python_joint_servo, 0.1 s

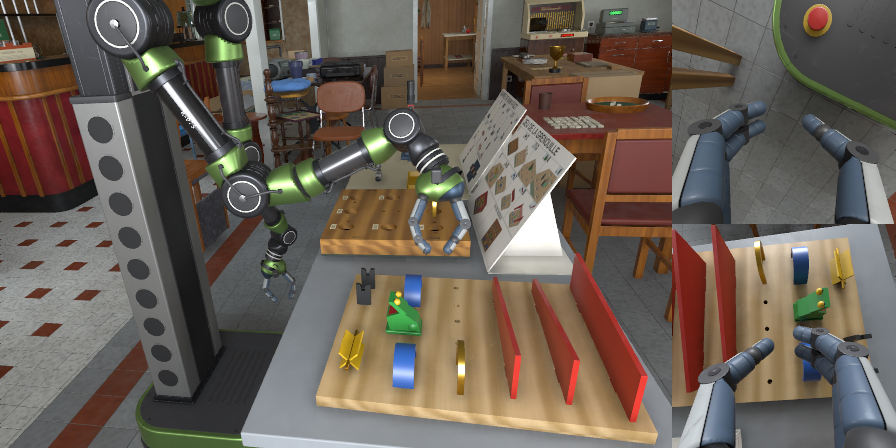R joints -5 22 93 148 76 -8, 643 -303 890, -4 -56 -82, -100 4 2, 21, tips 0 -20 145, 12 18 147, -12 19 147. L joints 60 -8 38 -15 -60 -34, 126 280 381, 22 -11 -97, -93 -34 -17, 40, tips 0 29 146, 12 -28 147, -12 -28 147. Torso joints 560. Base. Camera 608 -1084 1284, -18 90 -40, 98 16 -7
right.servo_j([-0.093, 0.381, 1.619, 2.580, 1.318, -0.146])
right.gripper.move(0.021)
right.move_thumb(0.000, -0.020, 0.145)
right.move_index(0.012, 0.018, 0.147)
right.move_middle(-0.012, 0.019, 0.147)
left.servo_j([1.052, -0.135, 0.656, -0.260, -1.044, -0.592])
left.gripper.move(0.040)
left.move_thumb(0.000, 0.029, 0.146)
left.move_index(0.012, -0.028, 0.147)
left.move_middle(-0.012, -0.028, 0.147)
torso.move(0.560)
base.move(0.000, 0.000, 0.000)

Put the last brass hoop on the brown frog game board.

right.servo_j([0.035, 0.399, 1.588, 2.655, 1.234, -0.238])
right.move_index(0.012, 0.018, 0.146)
